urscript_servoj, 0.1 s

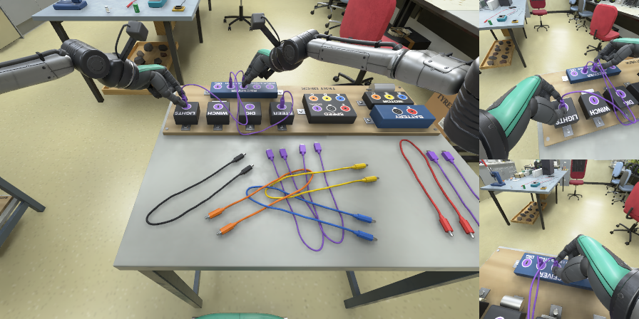R joints 101 18 -106 53 95 -27 57, 753 -17 57, 9 58 -81, 99 -12 2, 1, tips 14 35 124, 16 59 126, 7 45 63, -10 43 56, -22 42 51. L joints 99 54 -96 90 89 -36 53, 640 150 66, -1 -58 -82, -100 -6 6, 4, tips 16 -34 124, 16 -61 126, 7 -45 62, -10 -43 56, -22 -42 51. Torso joints 198. Base. Head 0 40. Camera 161 0 399, 64 0 -77, 0 -100 0
servoj([1.7687, 0.3176, -1.8544, 0.9300, 1.6536, -0.4719, 0.9873]) # right
rq_move(252) # right
set_thumb([0.014, 0.035, 0.124]) # right
set_index([0.016, 0.059, 0.126]) # right
set_middle([0.007, 0.045, 0.063]) # right
set_ring([-0.010, 0.043, 0.056]) # right
set_little([-0.022, 0.042, 0.051]) # right
servoj([1.7354, 0.9387, -1.6841, 1.5752, 1.5463, -0.6263, 0.9299]) # left
rq_move(244) # left
set_thumb([0.016, -0.034, 0.124]) # left
set_index([0.016, -0.061, 0.126]) # left
set_middle([0.007, -0.045, 0.062]) # left
set_ring([-0.010, -0.043, 0.056]) # left
set_little([-0.022, -0.042, 0.051]) # left
set_torso([0.198])
set_base([0.000, 0.000, 0.0000])
set_head([0.0005, 0.6967])

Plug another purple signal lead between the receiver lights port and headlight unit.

servoj([1.7620, 0.3111, -1.8536, 0.9200, 1.6564, -0.4717, 0.9810]) # right
rq_move(255) # right
set_thumb([0.016, 0.052, 0.118]) # right
set_index([0.019, 0.041, 0.119]) # right
set_middle([0.007, 0.045, 0.062]) # right
set_little([-0.021, 0.041, 0.051]) # right
servoj([1.7403, 0.9316, -1.6855, 1.5712, 1.5384, -0.6341, 0.9356]) # left
rq_move(238) # left
set_thumb([0.016, -0.032, 0.124]) # left
set_index([0.016, -0.062, 0.126]) # left
set_ring([-0.011, -0.043, 0.056]) # left
set_little([-0.021, -0.042, 0.050]) # left
set_base([0.000, 0.000, 0.0002])
set_head([0.0031, 0.6955])
